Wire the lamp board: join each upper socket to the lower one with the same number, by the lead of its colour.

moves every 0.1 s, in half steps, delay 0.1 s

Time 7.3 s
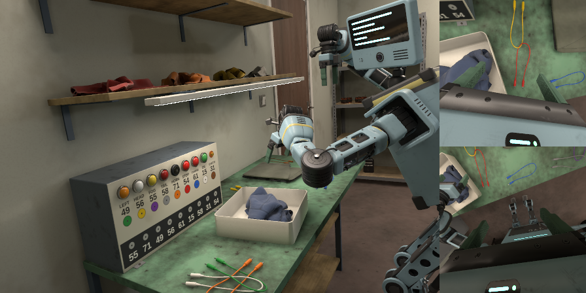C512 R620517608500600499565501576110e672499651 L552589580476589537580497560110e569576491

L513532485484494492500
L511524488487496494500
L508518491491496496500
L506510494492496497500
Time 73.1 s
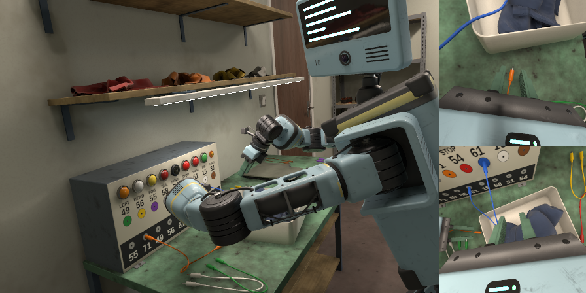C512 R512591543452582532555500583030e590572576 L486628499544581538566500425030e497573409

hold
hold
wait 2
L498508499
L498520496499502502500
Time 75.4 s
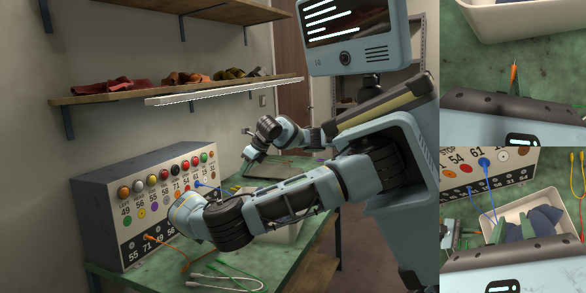C512 R512591543452582532555500583030e590572576 L485636498543582538566500425011e497576410

L500410500
L499396502500496500500e488448485
L498396506498492499500
L493396517498476499500
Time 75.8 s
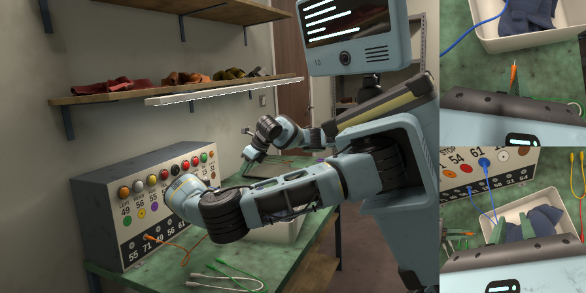C512 R512591543452582532555500583030e590572576 L485617498542582539567500426011e495566407

L489398531500460500500
L483404539500440500500e497448483
L477414545502426501500
L474440545502420501500
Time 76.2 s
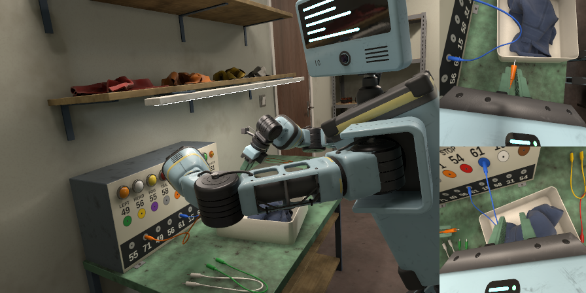C512 R512591543452582532555500583030e590572576 L482595505527582550589500454011e494556405

L472468541500420500500
L471490536500420500500
L473500530500420500500e500468517
L474506524500420500500
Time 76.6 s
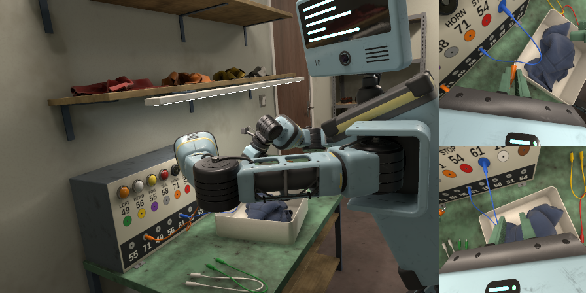C512 R512591543452582532555500583030e590572576 L477590513494582557599500510011e494549407

L473504518500422500500
L474512516500422500500
L469512518502422501500
L462520520502434501500
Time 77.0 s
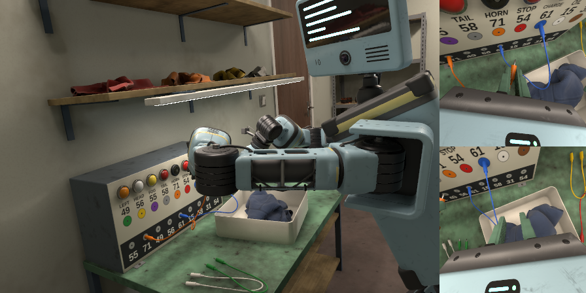C512 R512591543452582532555500583030e590572576 L471591517464582544578500563011e495547418

L460526524500452500500
L460530524500472500500e507510553
L464526521500488500500e506508533
L474518516e504508522
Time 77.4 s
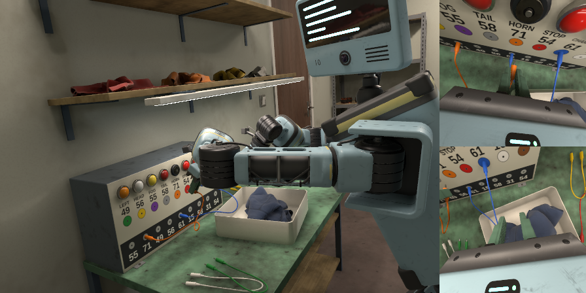C512 R512591543452582532555500583030e590572576 L463597522453582532555500583011e496549429

L483512510
L490506508
L492502504
L495500504
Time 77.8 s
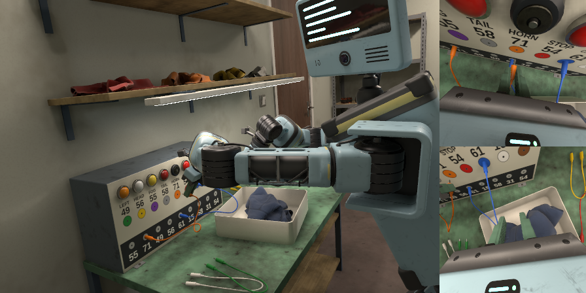C512 R512591543452582532555500583030e590572576 L459599524452582532555500584011e497550431

L499500502
hold
hold
hold
hold
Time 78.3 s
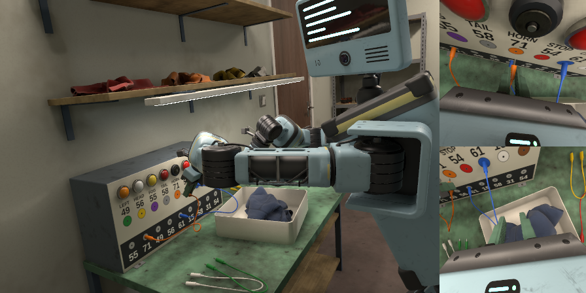C512 R512591543452582532555500583030e590572576 L459599525453582532555500583011e497550431

L496504502
L492506504
L489506505
L491502506
L491500506
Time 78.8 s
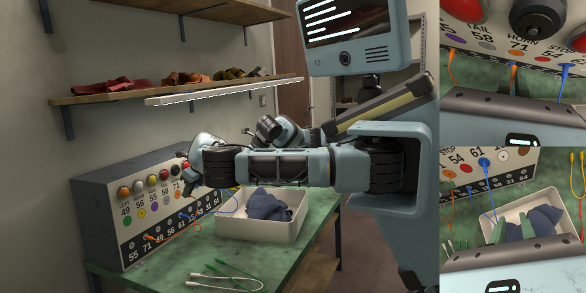C512 R512591543452582532555500583030e590572576 L457600525453582532555500583011e497551433

L491500506
L491500506
L491500506
L491500506
